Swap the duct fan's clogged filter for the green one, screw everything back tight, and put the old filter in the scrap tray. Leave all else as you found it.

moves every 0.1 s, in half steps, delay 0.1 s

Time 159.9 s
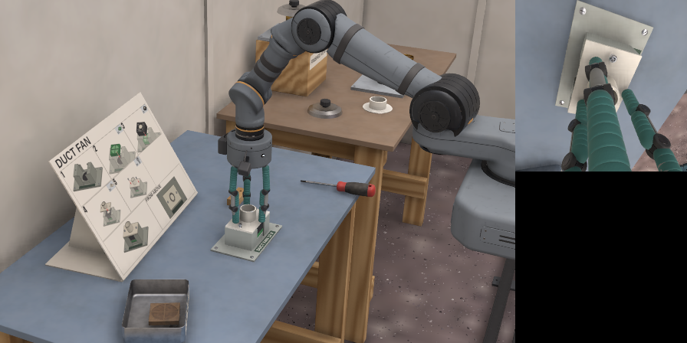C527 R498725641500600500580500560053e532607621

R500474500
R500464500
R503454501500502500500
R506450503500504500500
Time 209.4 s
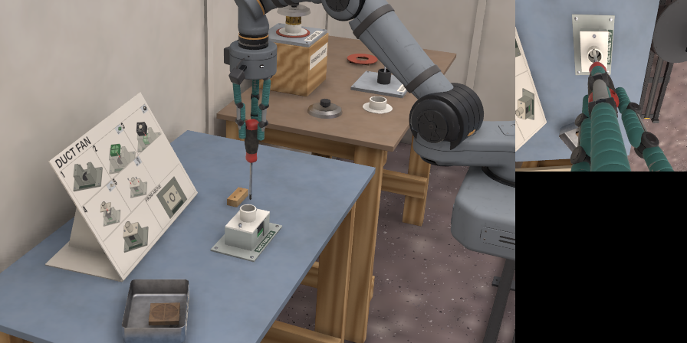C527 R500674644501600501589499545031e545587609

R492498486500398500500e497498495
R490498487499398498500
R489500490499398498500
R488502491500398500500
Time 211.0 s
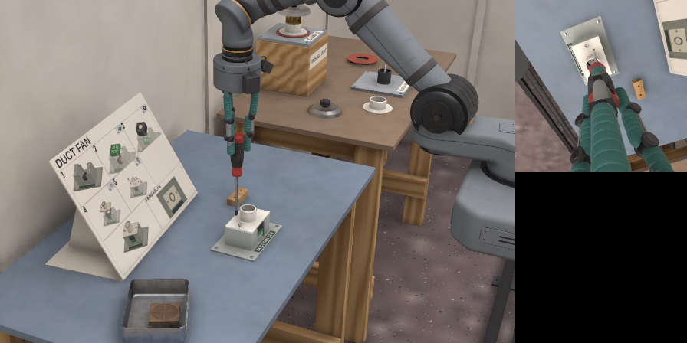C527 R491679636500600500400500499031e542586611

hold
R500498500500500500500
hold
R501500497500496500500
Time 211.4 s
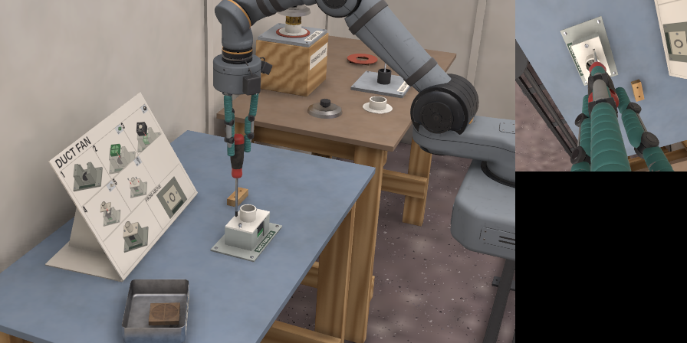C527 R491680636500600500400500497031e541586611

R504500491500484500500
R507502484500472500500
R509504483500466500500
R508506486500464500500
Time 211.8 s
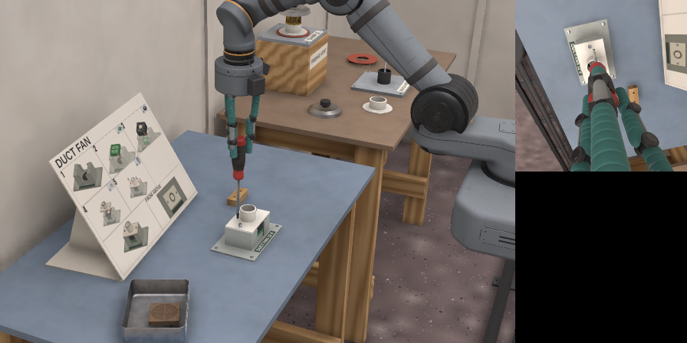C527 R493680633500600500402500479031e542585609

R503508494500464500500
R499510498499468498500e494504497
R500514500499480498500e491508496
R500514500500500500500e496504498
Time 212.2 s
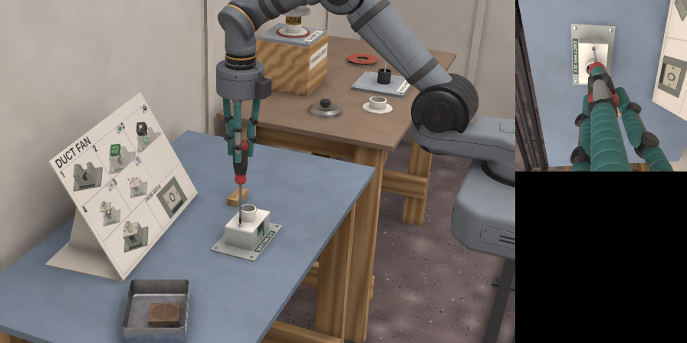C527 R493682632500600499409500459031e542585609

R503508501503540501500
R504504502500578500500
R504504502500596500500
R503504501500600500500
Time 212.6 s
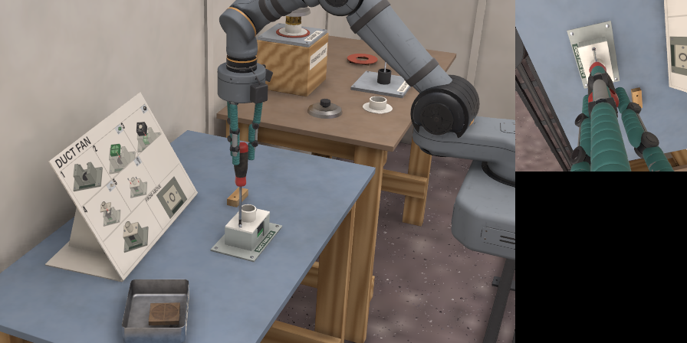C527 R494683632500600500400500495031e542585608

R504504500500600500500
R504504500500600500500
R504504500500600500500
R503504498500600500500
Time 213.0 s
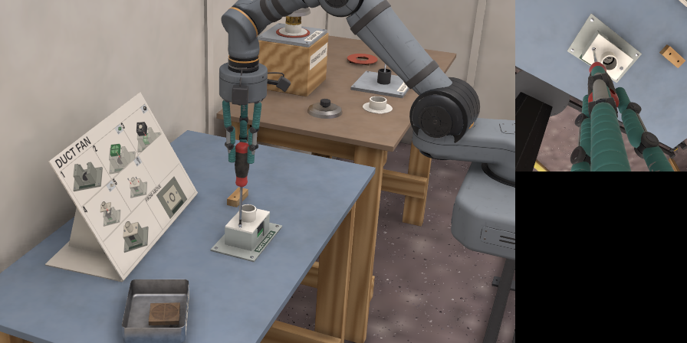C527 R495683632500600500429500570031e542585606

R503504498500600500500
R502504499500594500500
R502504499499560498500
hold
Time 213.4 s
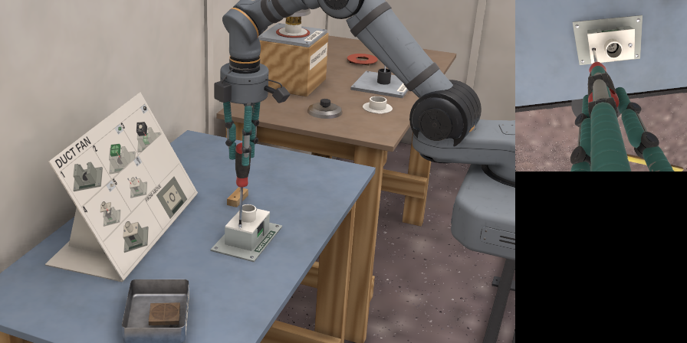C527 R495683632500600500480500598031e542585605

R501504502500504500500
hold
R500504500
R500504500501508497500
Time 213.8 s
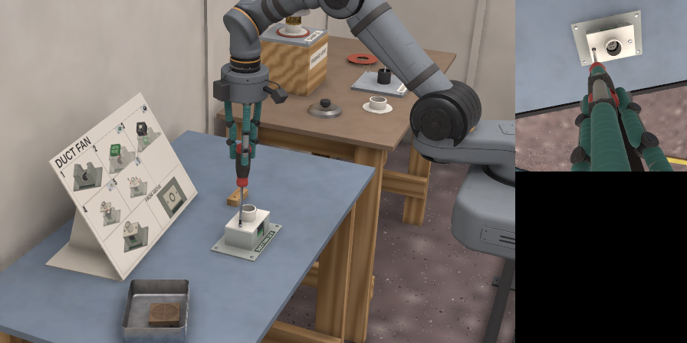C527 R495683632499600500484500599031e542585605

R499504498502546499500
R500504496500588500500
R500504496500610500500
R500504496500612500500e495514484
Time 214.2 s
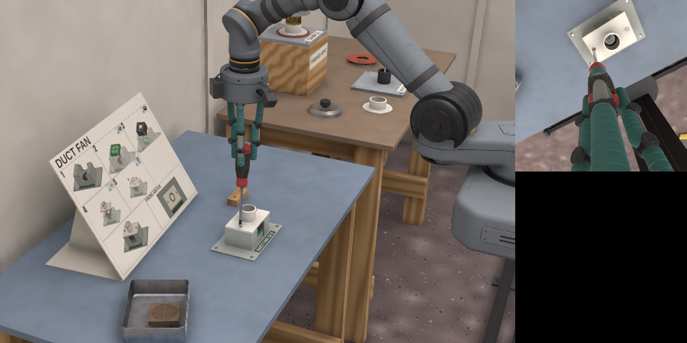C527 R495683631500600500528500596031e542586604

R498504497500612500500
R498504497500614500500
R498504497500614500500
R497504499500614500500
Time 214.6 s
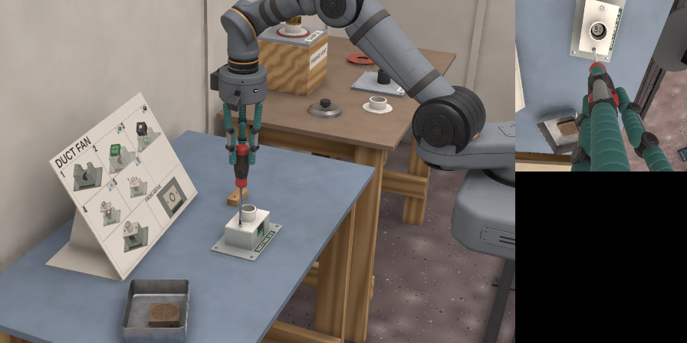C527 R495683630500600500590500544031e541588601

R497504499500614500500
R497504499501612502500
R497504499501614502500
R496504500500614500500
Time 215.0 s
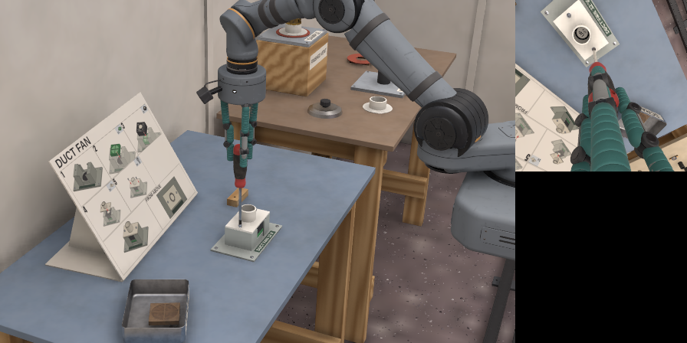C527 R494683630500600500593500463031e541590599

R495504503500614500500
R496504505500614500500
R498504504500614500500
R498504504501614502500e499522491
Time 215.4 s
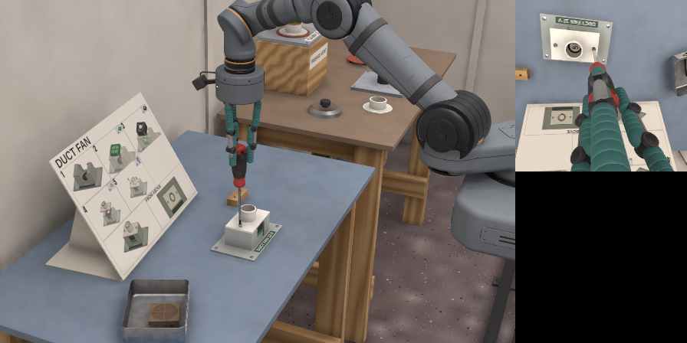C527 R493683630500600500534500406031e540593599

R499504503500612500500
R500504504500606500500
R499504503500568500500
hold
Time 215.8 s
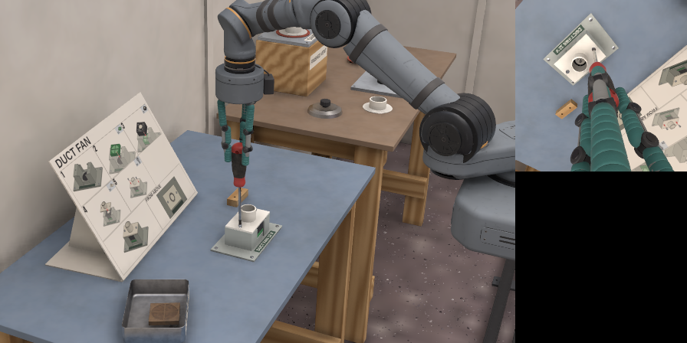C527 R493683631500600500459500409031e540597598

hold
hold
R500498500500496500500
R499492498500482500500
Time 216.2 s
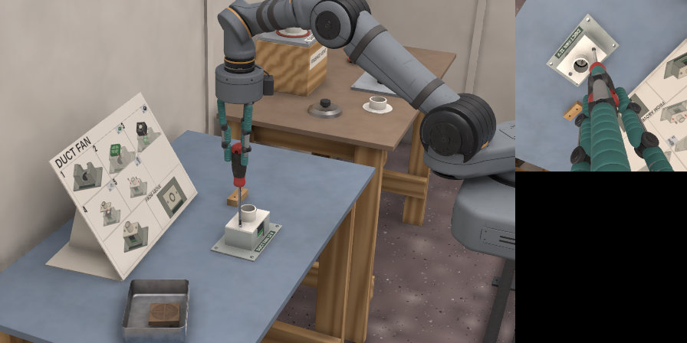C527 R493683631500600500455500411031e539597598

R501492497500444500500
R501496495502406499500
R502498496500388500500
R501498495500386500500
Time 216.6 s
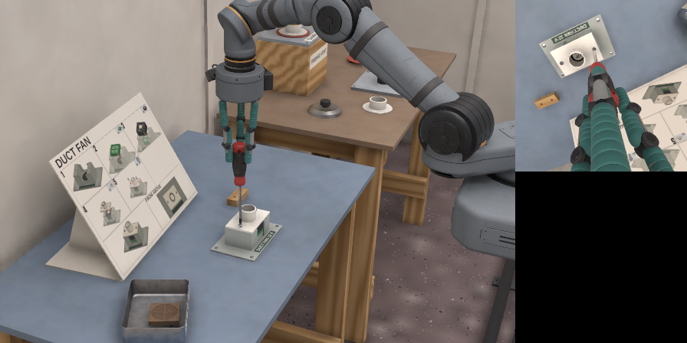C527 R493682630500600501503501400031e540595598

R503500498500384500500
R503500498499384498500
R504500500499386498500
R504500500500386500500
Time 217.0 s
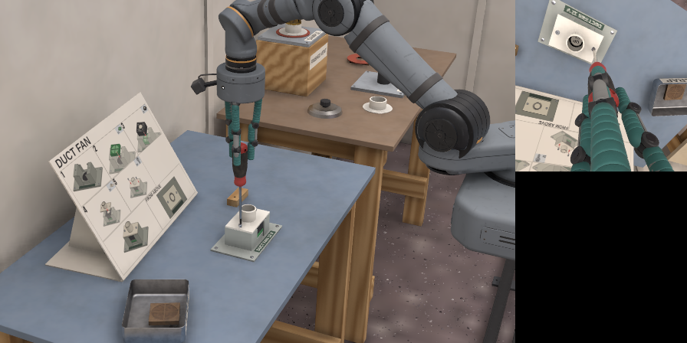C527 R494682630500600500578500438031e540591599

R504498500500384500500
R504498500500384500500
R504500502499386498500e503494505
R505500504499384498500
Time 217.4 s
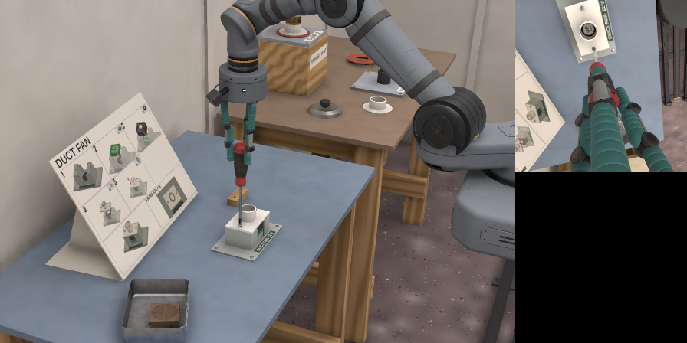C527 R495682630500600500598500519031e541588600

R502500503499384498500
R503500505500384500500
R501500506500384500500
R500498504500386500500
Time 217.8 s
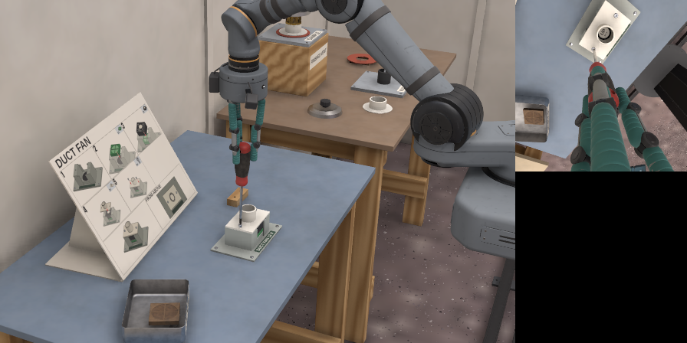C527 R495682631500600500549500587031e541587602

R499498503499384498500
R498500504499384498500
R498500504500384500500
R498500504500384500500
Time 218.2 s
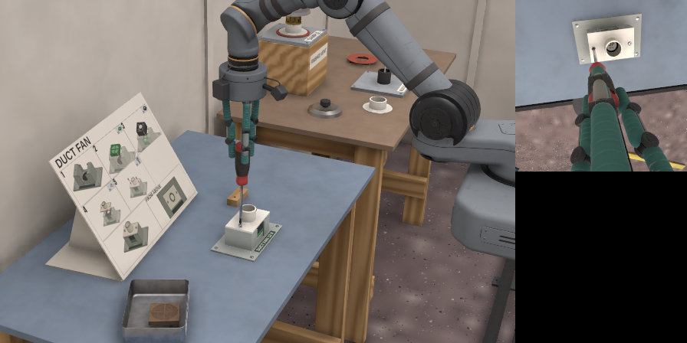C527 R495682632501600500466500594031e542585605

R497500502500384500500
R496500500500392500500
R497506502500432500500
R498510501500482500500e495508496
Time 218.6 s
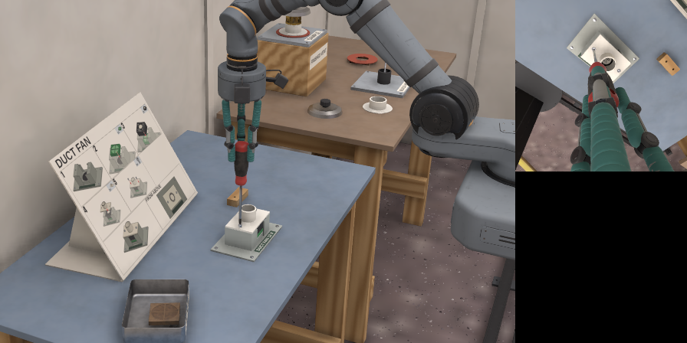C527 R494682632500600500409500541031e542584608

R502508499500544500500
R503506498500592500500
R503506498500616500500
R503506498500620500500
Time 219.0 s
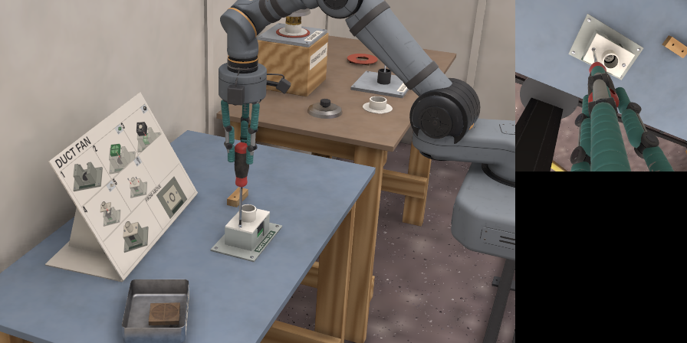C527 R494683632500600500432500573031e541586606

R502504496500618500500
R502504496500620500500
R502504496500620500500
R502504496501620502500
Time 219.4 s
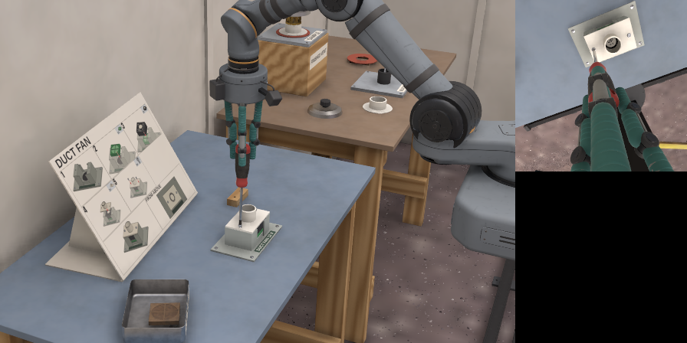C527 R495683631500600500513500599031e541586604

R500504496501618502500
R498504497500620500500
R496504498498620501500
R499504498498620501500
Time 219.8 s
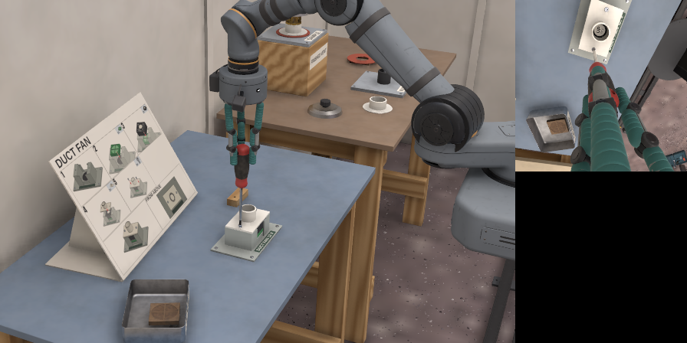C527 R495683630500600500585500553031e541587602

R496504498501618502500e495516487
R496504498500620500500
R496504498500620500500
R496504500500620500500
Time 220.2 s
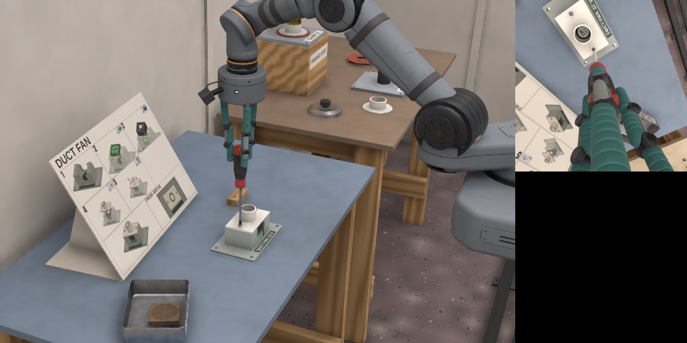C527 R494683630500600500595500469031e540590600

R497504502500618500500
R497504502500620500500
R497504502500620500500
R498504504500620500500
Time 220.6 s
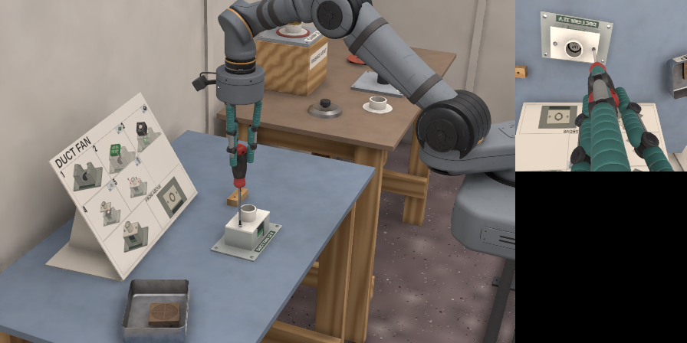C527 R493683630500600500538500407031e540593599

R499504503500620500500e500520493
R500504504500612500500
R501504502500570500500
R500504500500528500500
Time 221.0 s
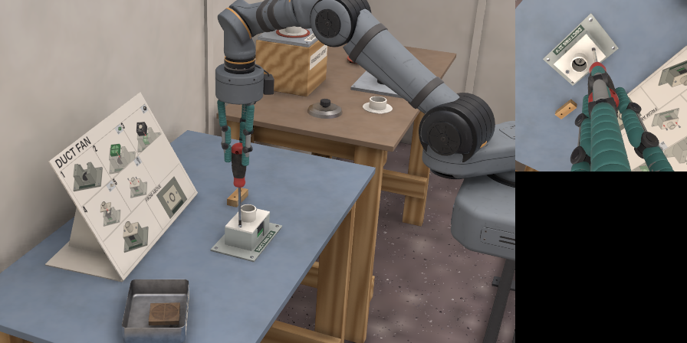C527 R493683631500600500459500409031e539596598

hold
hold
R500498500500494500500
R500492500500482500500
